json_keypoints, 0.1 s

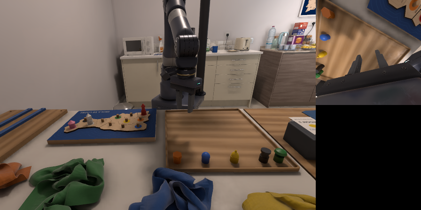R 415 215 914, 0 0 -100, -33 -94 0, 43. Base. Camera 944 394 1170, -80 -45 -40, -47 88 -4
{"arm": {"points": [414.5, 215.4, 1033.9, 425.2, 244.4, 913.7, 404.2, 185.1, 914.0]}, "base": [0.0, 0.0, 0.000]}

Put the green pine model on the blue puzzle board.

{"arm": {"points": [423.6, 269.1, 1033.3, 433.0, 298.6, 913.1, 412.5, 239.1, 913.4]}}
